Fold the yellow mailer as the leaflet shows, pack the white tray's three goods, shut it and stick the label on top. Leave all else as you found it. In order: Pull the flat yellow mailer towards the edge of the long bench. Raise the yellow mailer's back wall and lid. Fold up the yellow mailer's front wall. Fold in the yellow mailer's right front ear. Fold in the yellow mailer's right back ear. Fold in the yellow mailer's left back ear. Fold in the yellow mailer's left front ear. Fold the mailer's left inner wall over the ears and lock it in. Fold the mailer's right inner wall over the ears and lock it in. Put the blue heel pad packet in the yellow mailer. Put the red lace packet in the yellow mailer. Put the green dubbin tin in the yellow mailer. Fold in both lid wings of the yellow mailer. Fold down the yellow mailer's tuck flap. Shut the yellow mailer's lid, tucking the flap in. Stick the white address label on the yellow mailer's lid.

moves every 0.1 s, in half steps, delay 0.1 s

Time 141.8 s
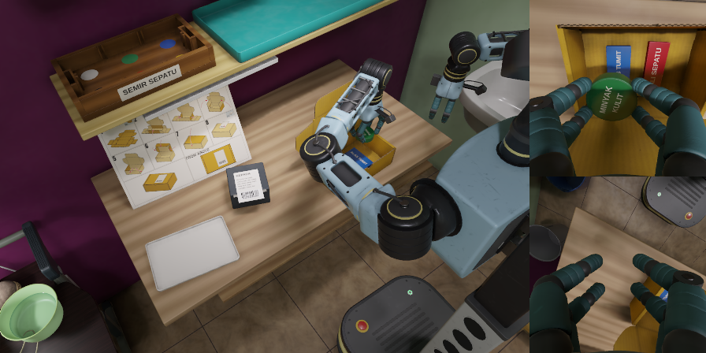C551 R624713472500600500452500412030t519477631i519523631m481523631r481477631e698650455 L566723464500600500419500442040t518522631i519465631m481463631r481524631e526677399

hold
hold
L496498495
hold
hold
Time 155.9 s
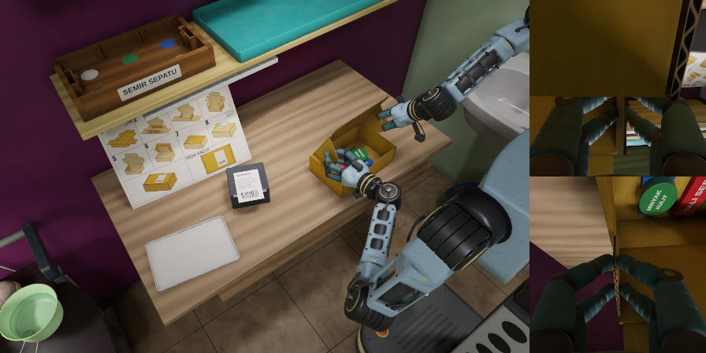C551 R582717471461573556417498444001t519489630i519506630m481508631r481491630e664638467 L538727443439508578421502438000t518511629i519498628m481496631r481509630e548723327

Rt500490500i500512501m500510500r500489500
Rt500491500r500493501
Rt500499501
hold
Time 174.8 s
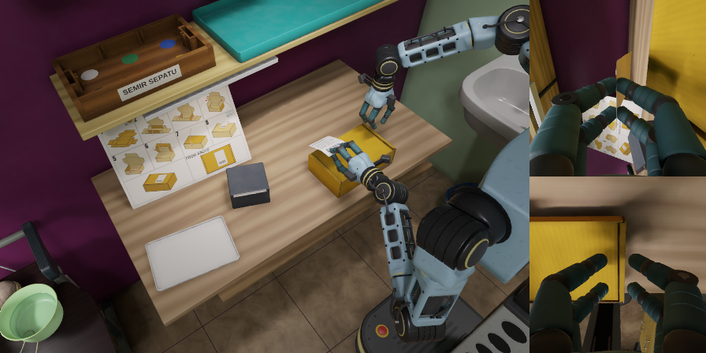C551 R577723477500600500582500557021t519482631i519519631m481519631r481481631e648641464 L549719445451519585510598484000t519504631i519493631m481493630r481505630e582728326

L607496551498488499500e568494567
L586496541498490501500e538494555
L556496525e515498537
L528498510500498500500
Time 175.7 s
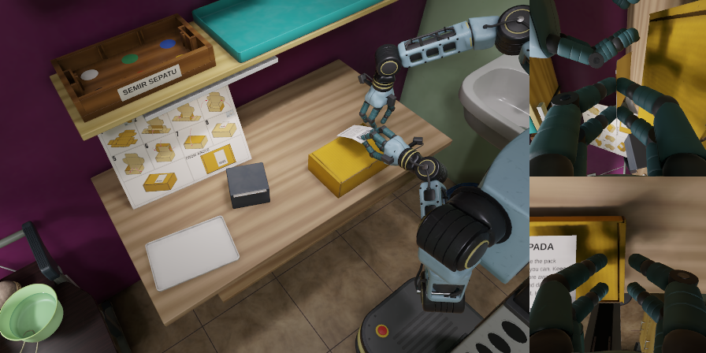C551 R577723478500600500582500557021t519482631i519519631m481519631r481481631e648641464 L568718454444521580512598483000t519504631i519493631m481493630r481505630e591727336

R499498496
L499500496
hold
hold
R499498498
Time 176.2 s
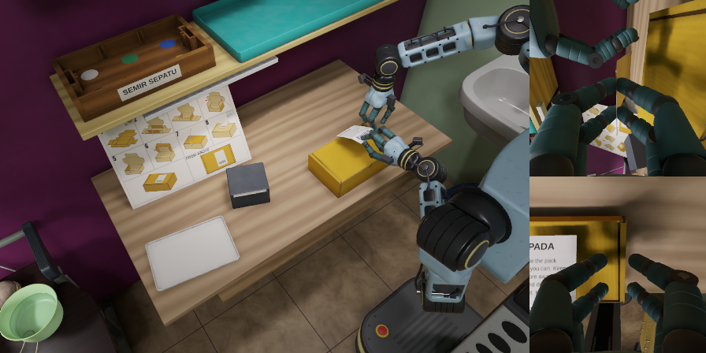C551 R577723477500600500582500557021t519482631i519519631m481519631r481481631e648641464 L568718454444521580512598483000t519504631i519493631m481493630r481505630e591727336

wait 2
L501510496494500495500
R496498495 L504522493489500493500e490502503
R473498479 L505532490484500488500e483502505
R445500462 L505536490479500486500e482502510
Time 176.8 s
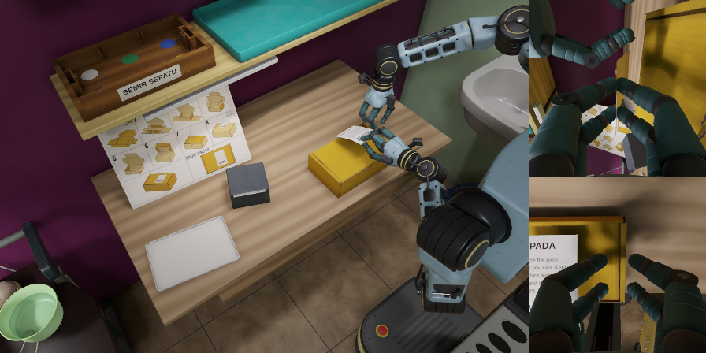C551 R577723477500600500582500557021t519482631i519519631m481519631r481481631e647641464 L568720454445524580514597481000t519504631i519493631m481493630r481505630e591727336

R424502450 L502538491473500481500e485502519
R419506447 L500538494468500478500e486502529
R437526457 L501534496466500477500e490500535
R460544470 L501528498469500480500e488498537
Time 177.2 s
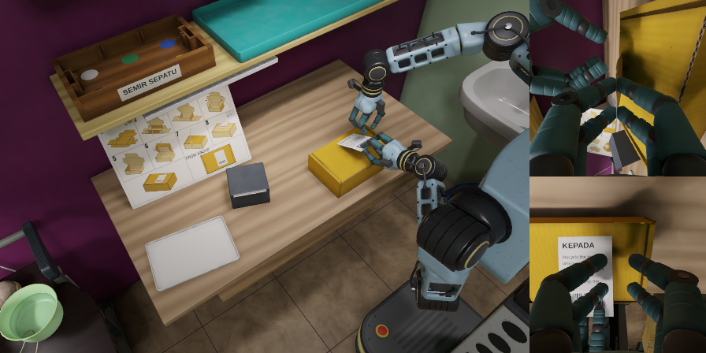C551 R567723471501600500582499557021t519482631i519519631m481519631r481481631e638644460 L569726452448539576522592468000t519504631i519493631m481493630r481505630e588728338

R481552485 L504520499479502486500e492498528
R494548494 Le493500517
R501538496
R503530495 L501498498499500498500
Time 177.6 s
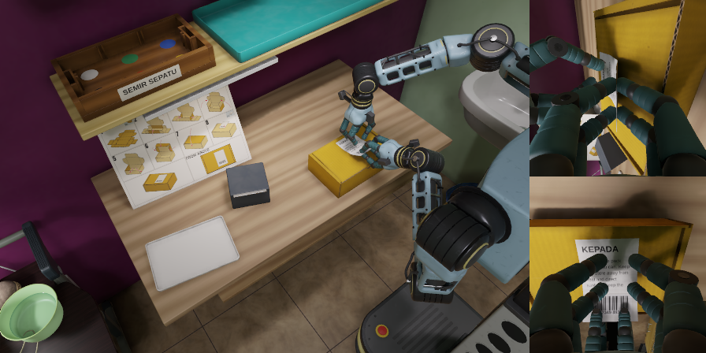C551 R561731468500600500582500557021t519482631i519519631m481519631r481481631e632650457 L569731452452554569531584455000t519504631i519493631m481493630r481505630e587728343

R503524495
R503522495
R503520497
hold
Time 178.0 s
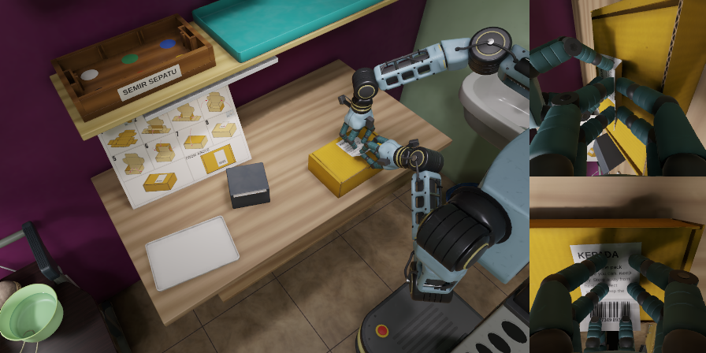C551 R561734467500600500582500557021t519482631i519519631m481519631r481482631e632651457 L569731452453555569531584455000t519504631i519493631m481493630r481505631e587728343

R503518497500500500500t499499500
Rm500501501
Rr500498501
hold
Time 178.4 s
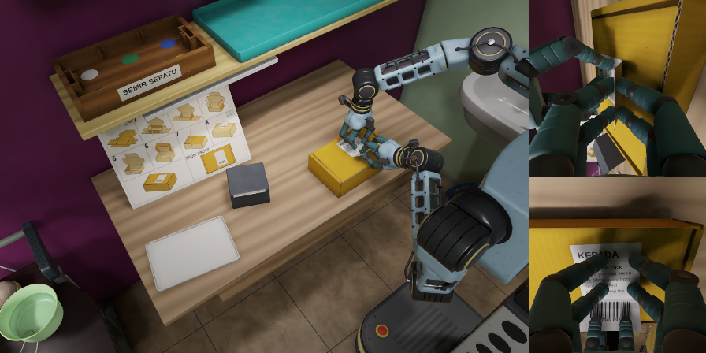C551 R562734467500600500582500557021t519482631i519519631m481519630r481482631e632651457 L569731452453555569531584455000t519504631i519493631m481493630r481505631e587728343

Rt500499500 L499500498500500500500t500489494i500520489r500482490
Rt500498500
hold
hold
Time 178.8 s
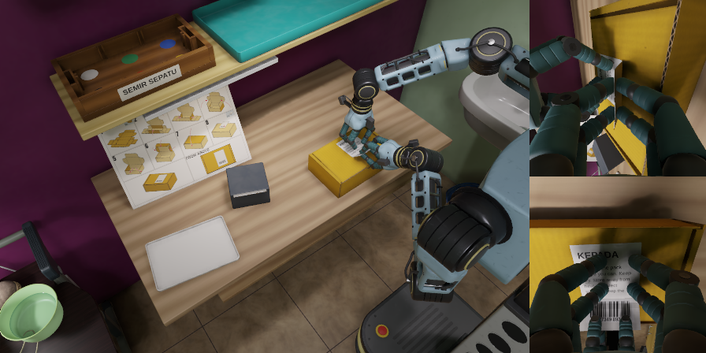C551 R562734467500600500582500557021t519481631i519519631m481518631r481481631e632651457 L569732452453555569531583455000t519504630i519493631m481493630r481505631e587728343

Rm500502502 L500500500500500500500
hold
Rt500499501i500501501
Rr500498501 L499498498t500490494i500519489m500516491r500483490
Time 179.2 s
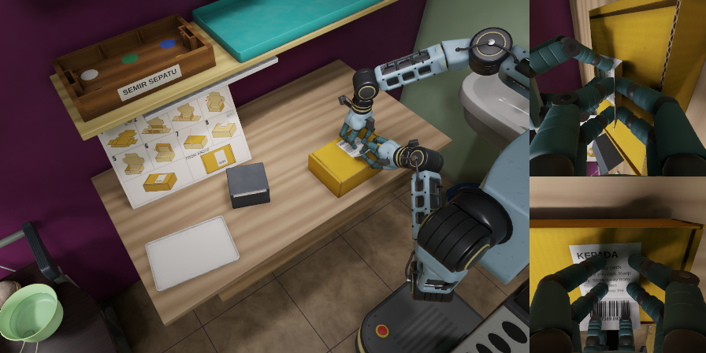C551 R562734467500600500582500557021t519481630i519519630m481518631r481481631e632651457 L569732452453555568532583454000t519504630i519493631m481493630r481505630e587728343

Rm500503501 Lt500490495
Lt500496497i500509495m500507496r500492495
Rt500498501i500501501m500503501 Lt500502500i500498500m500498500r500502500
Lt500504500i500495500m500496500r500504500
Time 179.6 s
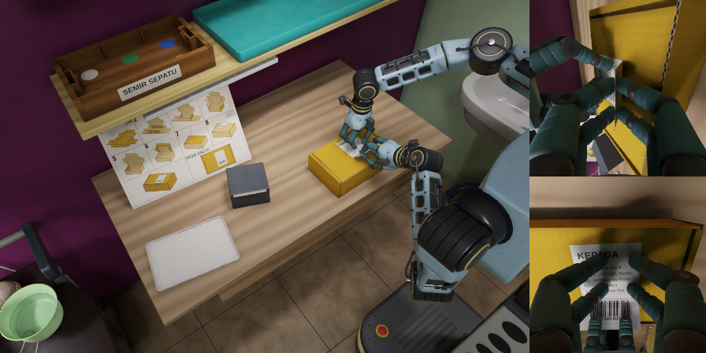C551 R562734467500600501582500557021t519481631i519519631m481518631r481481631e632651457 L569732452453555568532583455000t519506630i519493631m481493630r481506630e587728343

Lt500506500i500493500m500494500r500506500
Rm500504501 Lt500511500i500489500m500489500r500511500
Rt500498502i500501502 Lt500511500i500492500m500492500r500511500
Rr500497501 Lt500509500r500510500
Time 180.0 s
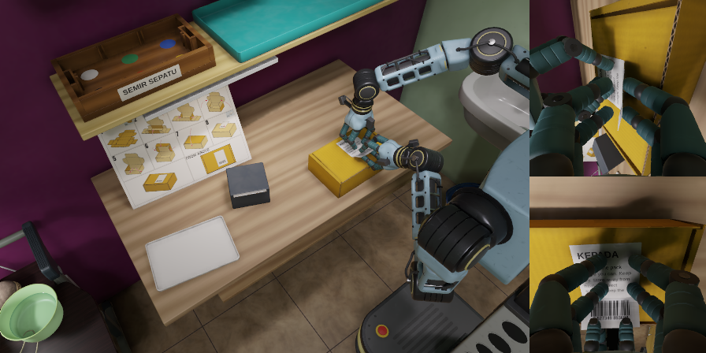C551 R562734467499600501582500557021t519481631i519519631m481519631r481481631e632651457 L569732452453555569531583455016t519516631i519484631m481484630r481515630e587728343

Lt500506500r500507500
Lt500504500i500501500r500503500
Rt500497501 Lt500497499i500507498m500506498r500491498
Lt500492498i500515495m500514495r500482495
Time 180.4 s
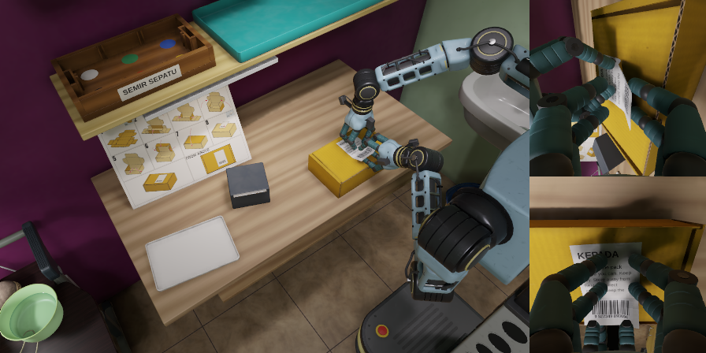C551 R562734467499600501582500557021t519482631i519519631m481520632r481480632e632651457 L569731452453555569532583455019t519518630i519482631m481482630r481520630e587728343

Lt500489496i500519492m500518493r500478492
Rt500496501i500501501m500501501r500499500 Lt500491497i500514494r500484494
Lt500495499i500505498m500505499r500492497
Rm500501500 Lt500500501i500497502m500498502r500498500
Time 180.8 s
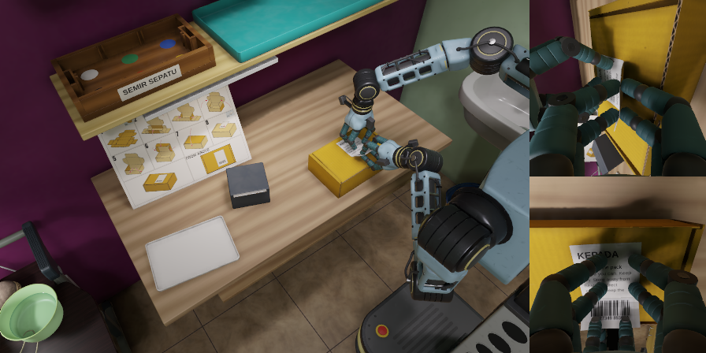C551 R562734467499600501582500557021t519481631i519519631m481520632r481480632e632650457 L569732452453555569532583455000t519510628i519496626m481495626r481509628e587728343

Rm500501500r500501500 L504492493t500502502i500496503m500496503r500501501
L507488489502500501500t500503502i500495502m500495502r500503501
Rt500496501i500502501 L510488484503500503500t500503501i500494502m500495502
L513490481i500495502m500495502r500501500
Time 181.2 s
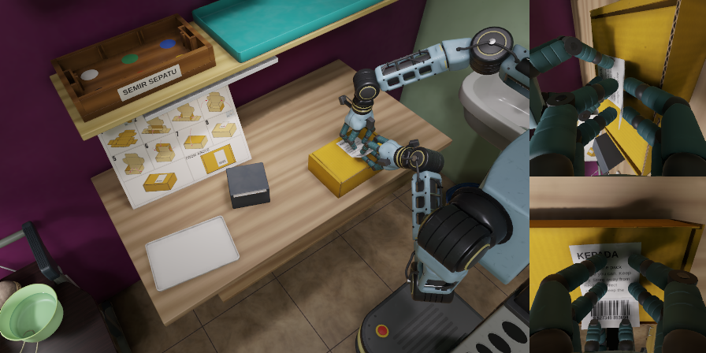C551 R562734467499600501582500557021t519481631i519519631m481520631r481480631e632650457 L569731452452555569531584455005t519514631i519492629m481491629r481513631e587728343

L516492476505500503500
Rt500496501i500502501m500499500 L522492468507500504500t500499499i500497501m500497501r500498499
Rr500501500 L530496455513500509500
L538504445519500513500m500498500r500497498
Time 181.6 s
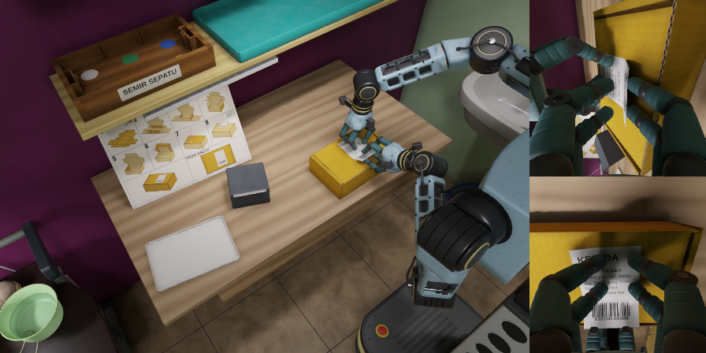C551 R562734466499600501582500557021t518481631i519518631m481520631r481481631e632650457 L571731449451551570529586458013t519517632i519488630m481487630r481517632e587728340

Ri500503501 L542516439524500516500i500498500r500497498
L544530439524502516500
Ri500504501m500501500 L535554452521502513500i500500501r500496499
Rt501498501 L518570476516502510500t500505501i500497501m500497501r500501500
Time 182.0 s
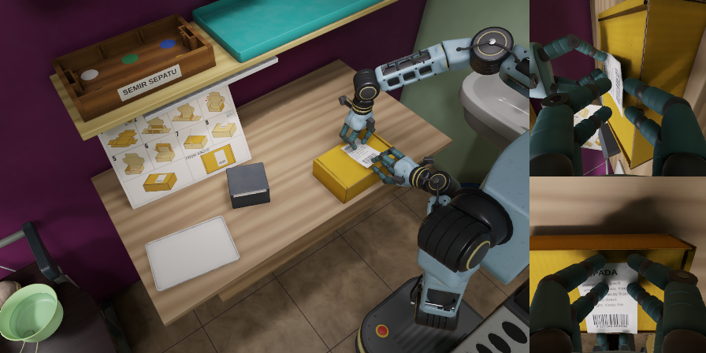C551 R562734466499600501582500557022t518480631i519518631m481518631r481481631e632651457 L578734439447536577521593471008t519510629i519486630m481486630r481515631e585728325

Ri500505502 L503572497509500508500t500508503
Rr500499500 L498552507t500509503r500507502
Rt500498501 Lt500502501
Rt500499501m500501501
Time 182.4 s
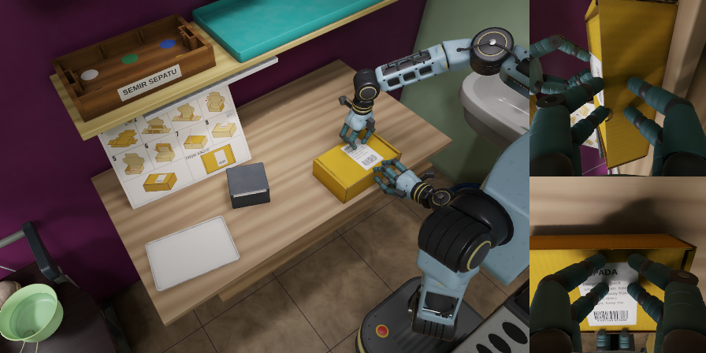C551 R562734466499600501582500557022t519480631i519518631m481519631r481482631e632651457 L578741438446530578517595475025t519518631i519477632m481481632r481516631e583728324

L495512506i500507499m500503499r500501500
Li500509498
R499502504500500500500 L499502502500500500500i500510498m500504499
Ri500505501m500502500 Li500512498m500505499
Li500513498m500506499
